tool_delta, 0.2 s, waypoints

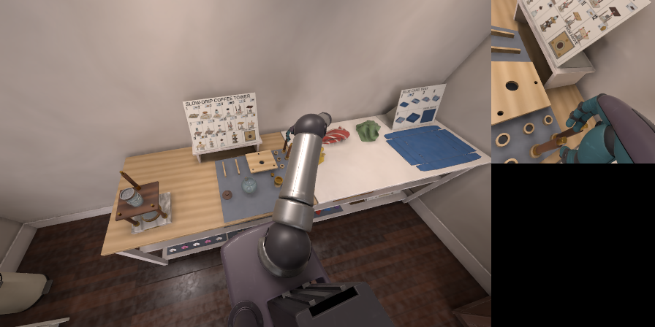R 289 730 722, 0 100 0, -75 0 66, 29, tips 15 25 124, 23 69 125, 7 69 126, -10 40 66, -21 39 59. Base. Camera 920, 0 80 60, 100 0 0

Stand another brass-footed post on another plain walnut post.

R500500520500500500497t500501500i500499500m500499499r500500499l500500501 B500500500
